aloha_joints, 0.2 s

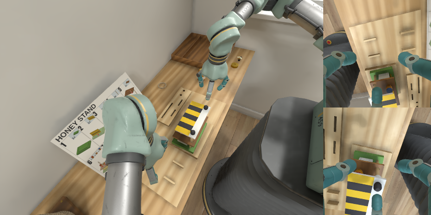R joints 108 30 -101 114 -107 98 69, 430 -102 247, 0 0 -100, -96 28 0, 69, tips 0 -43 147, 37 21 147, -37 21 147. L joints 104 53 -91 108 -119 119 33, 463 279 285, 0 0 -100, 95 30 0, 70, tips 0 43 146, 37 -21 147, -37 -22 146. Torso joints 360. Base. Camera 328 350 728, 39 -46 -80, -84 -54 -10
[1.821, 0.920, -1.592, 1.881, -2.081, 2.082, 0.569, 0.49, 0.000, 0.043, 0.146, 0.037, -0.021, 0.147, -0.037, -0.022, 0.146, 1.882, 0.520, -1.771, 1.997, -1.868, 1.707, 1.201, 0.49, 0.000, -0.043, 0.147, 0.037, 0.021, 0.147, -0.037, 0.021, 0.147, 0.360, 0.000, 0.000, 0.000]

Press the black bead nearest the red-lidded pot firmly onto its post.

[1.821, 0.921, -1.593, 1.881, -2.081, 2.082, 0.568, 0.49, 0.000, 0.043, 0.146, 0.037, -0.021, 0.147, -0.037, -0.022, 0.146, 1.951, 0.681, -1.823, 1.965, -1.848, 1.750, 0.980, 0.49, 0.000, -0.043, 0.147, 0.037, 0.022, 0.147, -0.038, 0.021, 0.147, 0.360, 0.000, 0.000, 0.000]
